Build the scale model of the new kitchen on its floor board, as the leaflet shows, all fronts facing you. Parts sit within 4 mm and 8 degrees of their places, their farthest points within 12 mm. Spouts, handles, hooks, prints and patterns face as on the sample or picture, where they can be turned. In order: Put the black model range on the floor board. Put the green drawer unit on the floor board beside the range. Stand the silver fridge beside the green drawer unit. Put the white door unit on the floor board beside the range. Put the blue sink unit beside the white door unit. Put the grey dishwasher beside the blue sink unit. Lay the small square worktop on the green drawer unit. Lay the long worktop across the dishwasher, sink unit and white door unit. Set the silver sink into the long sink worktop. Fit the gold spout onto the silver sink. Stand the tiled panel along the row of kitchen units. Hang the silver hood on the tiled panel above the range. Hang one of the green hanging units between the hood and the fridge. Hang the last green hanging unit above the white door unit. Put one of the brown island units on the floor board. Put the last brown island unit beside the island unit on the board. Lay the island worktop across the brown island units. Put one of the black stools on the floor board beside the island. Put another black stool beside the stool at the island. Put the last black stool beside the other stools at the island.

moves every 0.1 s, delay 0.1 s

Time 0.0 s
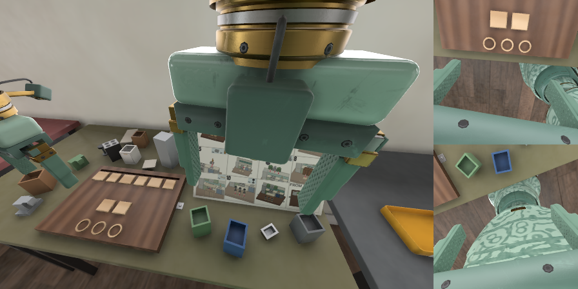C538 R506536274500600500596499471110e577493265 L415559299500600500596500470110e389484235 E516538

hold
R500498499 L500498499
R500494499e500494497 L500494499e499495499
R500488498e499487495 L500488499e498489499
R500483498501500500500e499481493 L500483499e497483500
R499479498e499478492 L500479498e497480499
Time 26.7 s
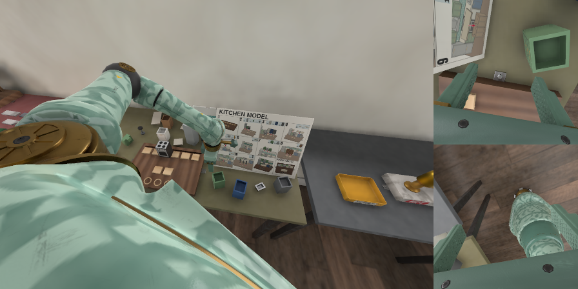C550 R624594217500600500468500405110e607540146 L496644340500600500480500402069e435549347 E539550

hold
L500500500500499500500
L503501495500495500500
L506502488500490500500
L509503481500484500500
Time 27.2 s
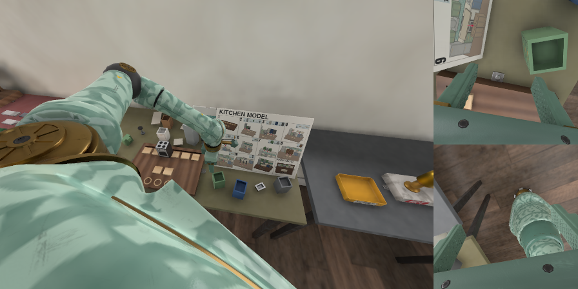C550 R624594217500600500468500405110e607540146 L497644338500600500487500401069e437550347 E539550

L512503476500479499500e516504502
L513503475500478499500
L512503477500480499500
L507508484499487499500
L503512492499493500500
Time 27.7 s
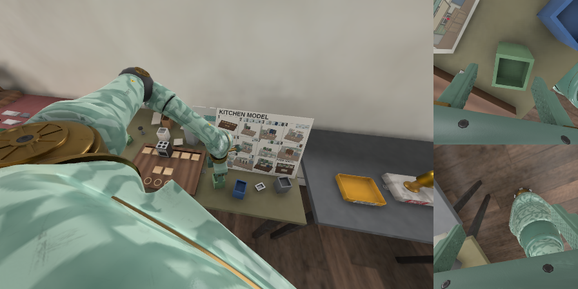C550 R624595217500600500468500405110e607540146 L502647326501600499521499402069e444554348 E539550

L501516498
L500517499
L500514500
L499510500501500499474
hold
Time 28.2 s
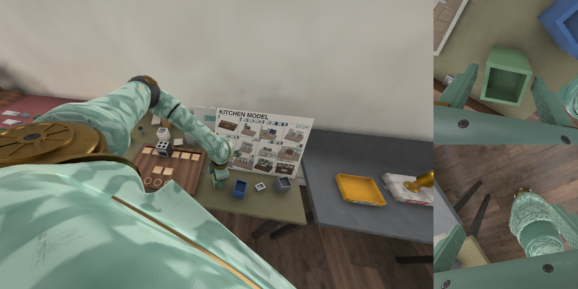C550 R624595217500600500468500405110e607540146 L502655326501600500523499403049e446558347 E539550

L499501500500500500500
hold
L500499500
L500492500
L500481500
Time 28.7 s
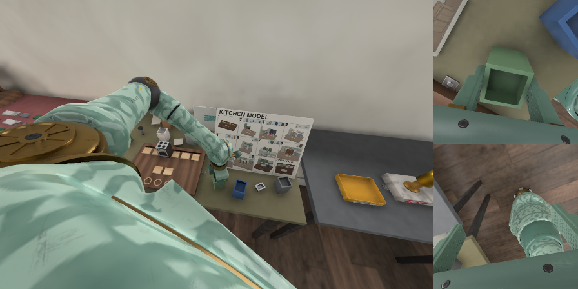C550 R624595217500600500468500405110e607540146 L502653326501600499523499403050e446558347 E539550

L500465500
L500453500500499500500
L494453503500494500500
L484459508500486500500
L469467515500475500500
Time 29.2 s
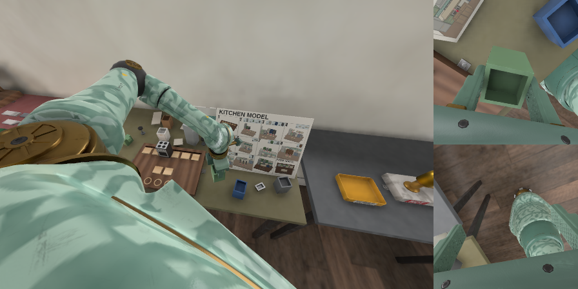C550 R624595217500600500468500405110e607540146 L499633327502600500532499405050e436546348 E539550

L455474522500466501500
L449482524499459501500
L450487524500456501500
L452490523500455501500
L454492522500456501500
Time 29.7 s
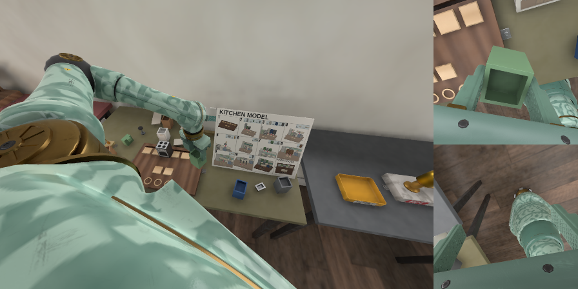C550 R624595217500600500468500405110e607540146 L473623341501600500591499458050e408541336 E539550

L455493521500456501500
L457494520501456500500
L457495521501456501500
L458496521500456501500e479504473
L457497521500456500500
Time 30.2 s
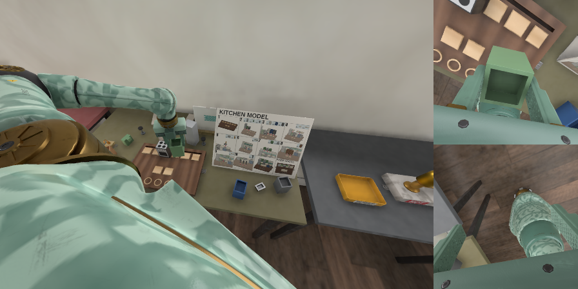C550 R624595217500600500468500405110e607540146 L453620352500600500595500530050e392542321 E539550

L456498521500457500500
L453499522500457501500
L451500524500457501500e491503484
L449505524501459501500e492504486
L450511524501463501500e496501493
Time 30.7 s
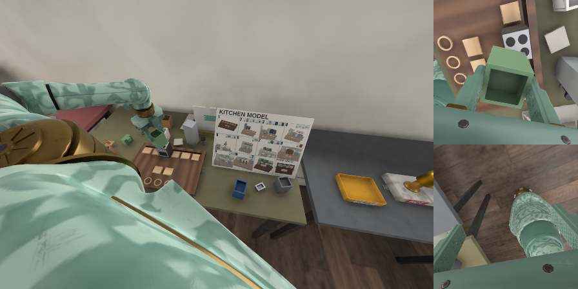C550 R624595217500600500468500405110e607540146 L428621365500600500545500589050e385544311 E539550

L462520518501473501500e501501501
L477529511500483501500
L490540506501492501500
L497546502e515495525
L500538500e516496523
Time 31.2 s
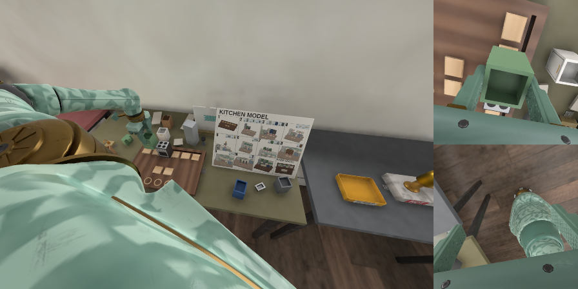C550 R624595217500600500468500405110e607540146 L417638371500600500517500599050e389543317 E539550

L501525499
L501512499
hold
hold
hold
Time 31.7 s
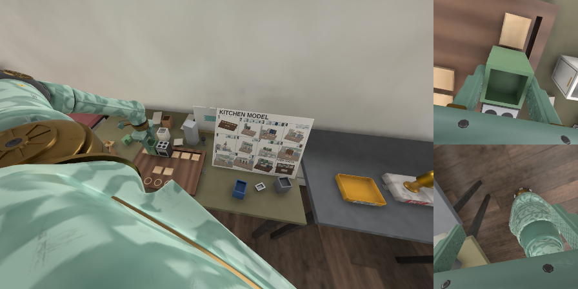C550 R624595217500600500468500405110e607540146 L417646370500600500518500598050e392543321 E539550

L502500501500500499500
L503501501
L504502500499500499500
L503502500
L502502501
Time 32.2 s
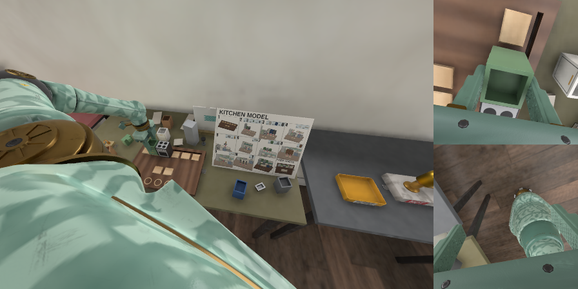C550 R624595217500600500468500405110e607540146 L418647371501600499517501598050e393543323 E539550

L501502500
L500503500
L500504500
L500506500
L500506500
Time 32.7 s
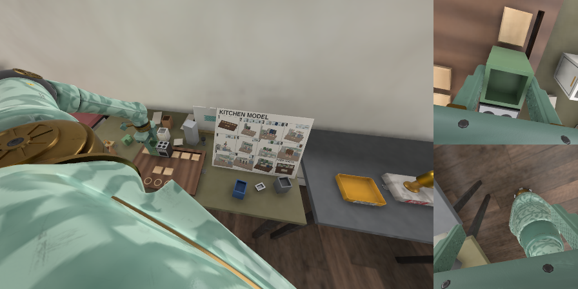C550 R624595217500600500468500405110e607540146 L419649371501600499517501598050e395544324 E539550

hold
hold
hold
L500500499500500500510
L500500500500500500508
hold
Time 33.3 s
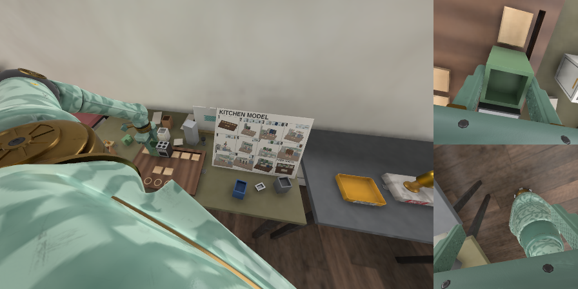C550 R624595217500600500468500405110e607540146 L419650371501600499517500598060e395544325 E539550

L500500500
hold
hold
L500495499
L500487499
L501477500
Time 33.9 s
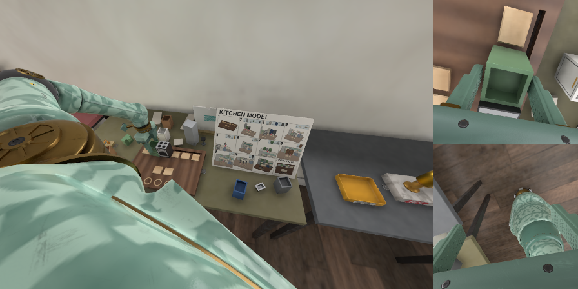C550 R624595217500600500468500405110e607540146 L418647371501600499517500598058e394543323 E539550

L503468502
L513467507500502500500
L528470514500504500500
L543474522500507500512
L552477527500509500500
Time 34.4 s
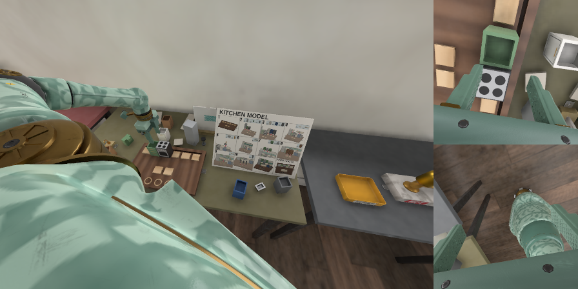C550 R624595217500600500468500405110e607540146 L429632376501600500523500597058e394542323 E539550

L556479530500510500500
L557481530500510500500
L555484528500510501500
L551489526500508501500
L541495521501506500500
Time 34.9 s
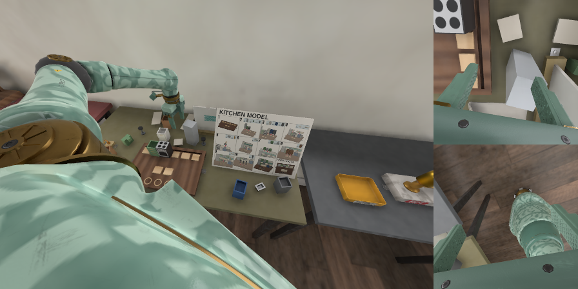C550 R624595217500600500468500405110e607540146 L458623391500600499540501592070e414542340 E539550

L526503513501504500500
L512505506
L503503502
hold
hold
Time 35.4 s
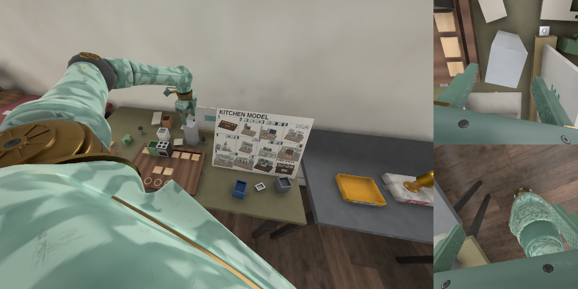C550 R624595217500600500468500405110e607540146 L466624394500600500543500590070e422543343 E539550

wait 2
L499508499500500499500
L499517499
L499523499
L499524499
L499519499
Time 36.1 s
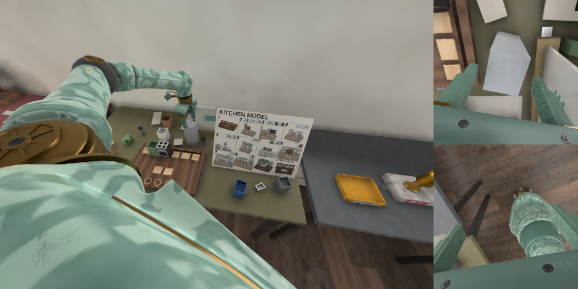C550 R624595217500600500468500405110e607540146 L465633394501600500543500590070e423546344 E539550

L500513499500501499473
L500506500
L499502500500500500500
hold
L499500500
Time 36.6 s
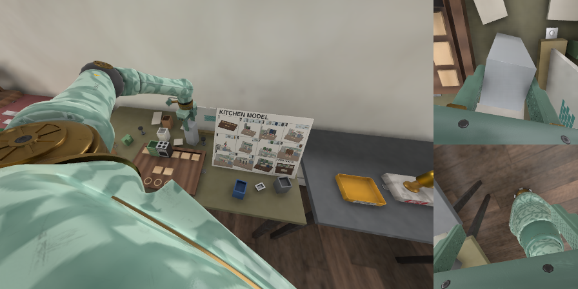C550 R624595217500600500468500405110e607540146 L466636394501600500544500590050e424548344 E539550

L500493500
L500482500
L500463500e489484497
L499449499500502500500e486478495
L494448497500511500500
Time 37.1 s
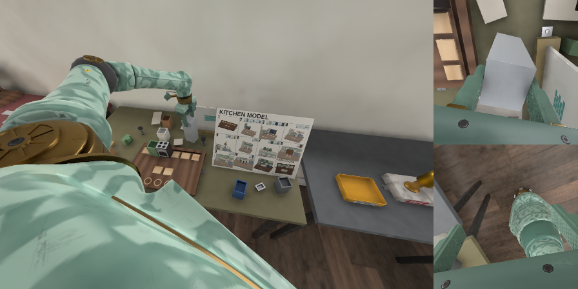C550 R624595217500600500468500405110e607540146 L465623394501600500545500590050e420542343 E539550

L488456495500522500500
L477469491499533500500
L469478489499541500500
L466486488499544499500
L467490488499545500500
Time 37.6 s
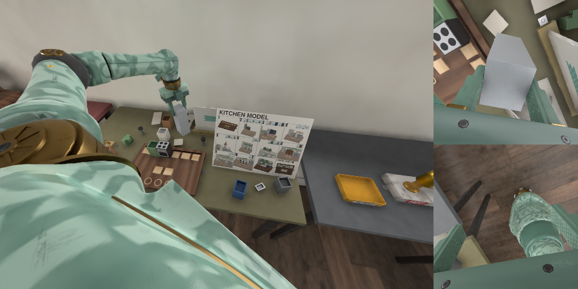C550 R624595217500600500468500405110e607540146 L453608390501600500588499548050e407539335 E539550

L469493488500544500500
L470495488500545500500
L470497489500545500500
L470498489499545500500
L471498489499544500500
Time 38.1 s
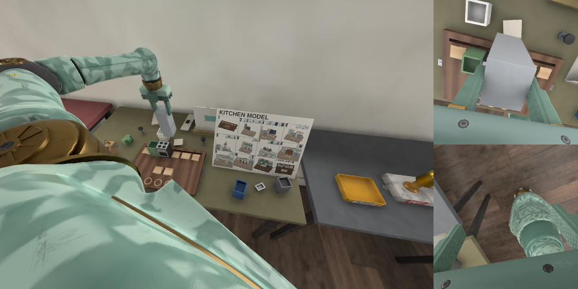C550 R624595217500600500468500405110e607540146 L437606384501600499595499468050e396540325 E539550

L471499489500544500500e485504481
L470499489500545500500e485506480
L469499489500544500500e486506479
L467500488500545500500e487505479
L465501487500545500500e486507477
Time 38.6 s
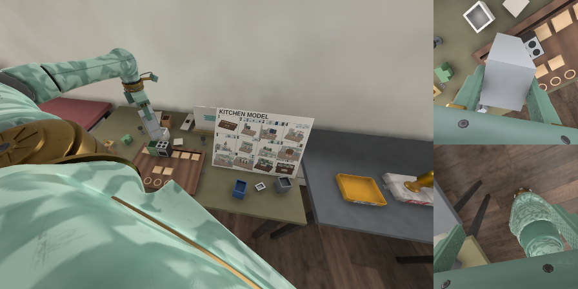C550 R624595217500600500468500405110e607540146 L420606379500600500541500409050e387542315 E539550

L464502486500541500500e487508477
L464504487500537500500e489508479
L473509490500527500500e493507485
L482518493500517500500e496507490
L491531496500509500500e500505499
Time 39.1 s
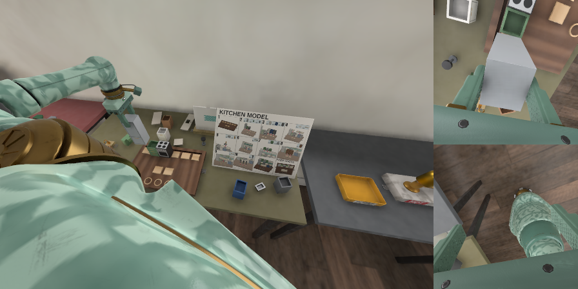C550 R624595217500600500468500405110e607540146 L404611374500600500485500401050e382546305 E539550

L497539498e503504506
L499534500e504503508
L500523500
L500511499
hold
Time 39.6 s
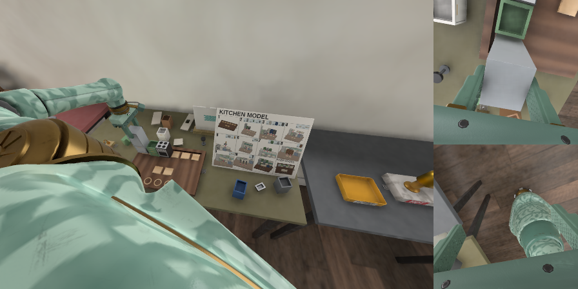C550 R624595217500600500468500405110e607540146 L404626373501600500482500402050e384547307 E539550

hold
hold
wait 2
L502499500
L504500501
L504500501
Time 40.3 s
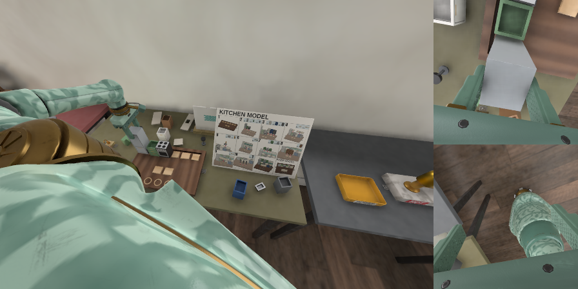C550 R624595217500600500468500405110e607540146 L404626373501600500482500402050e384547308 E539550

L503500500
L502500500
L501501500501500500500
L500503500
L500504499
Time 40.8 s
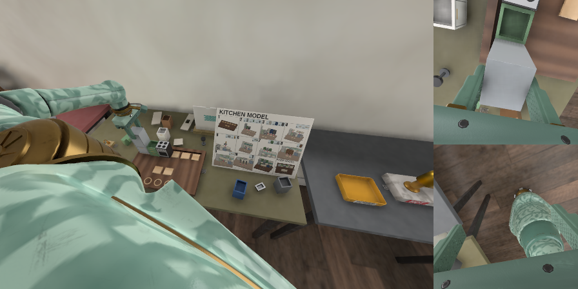C550 R624595217500600500468500405110e607540146 L405628374501600501482501402050e384547308 E539550

L500505499
L500505500
hold
hold
L500501500500500500510
